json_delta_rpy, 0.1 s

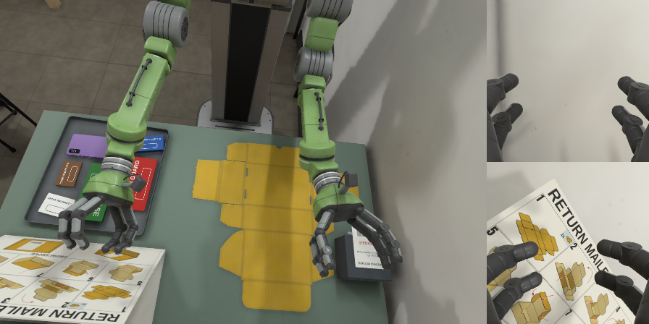R 765 -258 239, 100 0 -4, 3 -53 85, 57, tips 18 -36 137, 18 36 137, -18 36 137, -18 -36 137. L 757 220 315, 95 17 27, 17 -99 2, 105, tips 18 60 147, 18 -60 147, -18 -60 147, -18 60 147. Base. Camera 813 -29 808, -41 6 -91, -7 99 10

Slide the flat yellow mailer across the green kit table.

{"right": {"position": {"x": -7.0, "y": 24.6, "z": -12.3}, "rotation": {"roll": -1.4, "pitch": 2.8, "yaw": 6.3}}, "left": {"position": {"x": -9.0, "y": 22.5, "z": -5.2}, "rotation": {"roll": -3.7, "pitch": 0.3, "yaw": 5.8}}}
